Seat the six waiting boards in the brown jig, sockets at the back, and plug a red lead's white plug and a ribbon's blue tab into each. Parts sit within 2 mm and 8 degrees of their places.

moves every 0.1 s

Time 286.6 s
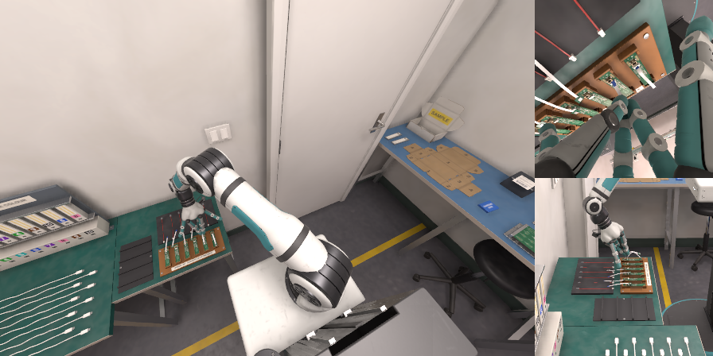C550 R422713343525585453535447423000t500495650i599468640m506505651r494505651l401468640e465589328

hold
hold
hold
hold
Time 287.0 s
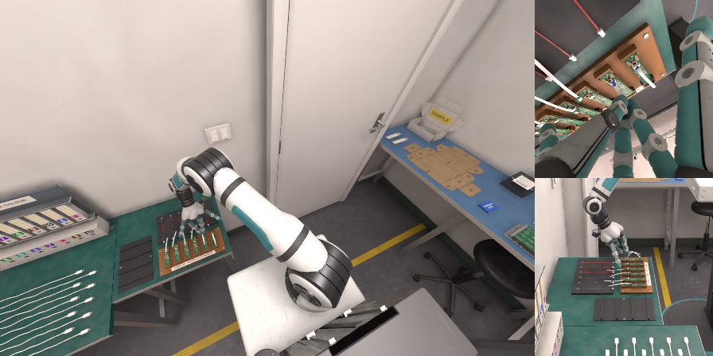C550 R422713343525585453535447423000t500495650i599468640m506505651r494505651l401468640e465589328

hold
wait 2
R502500499497502501500
R503502499494504502500
R503502499493504503500
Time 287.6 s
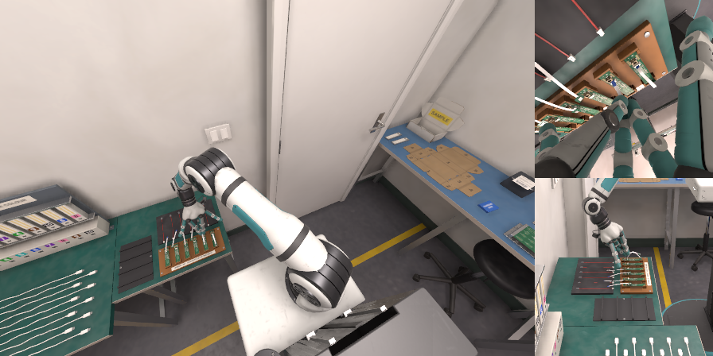C550 R422713343522583448533444424000t500495650i599468640m506505651r494505651l401468640e466590330

R503501498493504503500
R504502498493504503500
R503502499494504503500
R502501499496502502500
